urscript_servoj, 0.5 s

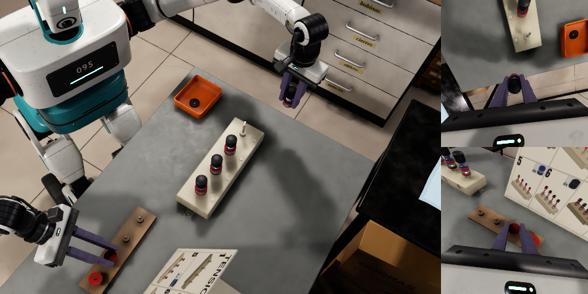R joints 100 67 -93 106 -81 47 -4, 571 -214 41, 54 50 -67, 68 -73 0, 29. L joints 131 38 -124 54 -61 104 111, 538 391 144, 0 0 -100, -98 -21 0, 29. Torso joints 199. Base. Camera 957 -275 1135, -36 36 -86, 63 77 6
servoj([1.7516, 1.1699, -1.6294, 1.8585, -1.4154, 0.8210, -0.0769]) # right
rq_move(198) # right
servoj([2.2908, 0.6653, -2.1719, 0.9353, -1.0689, 1.8069, 1.9428]) # left
rq_move(197) # left
set_torso([0.199])
set_base([0.000, 0.000, 0.0000])

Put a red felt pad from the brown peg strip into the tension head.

servoj([1.9152, 1.0773, -1.5776, 1.8140, -1.3441, 0.9807, 0.0106]) # right
rq_move(255) # right
servoj([2.2906, 0.6647, -2.1718, 0.9340, -1.0688, 1.8074, 1.9422]) # left
rq_move(255) # left
set_base([0.000, 0.000, 0.0001])
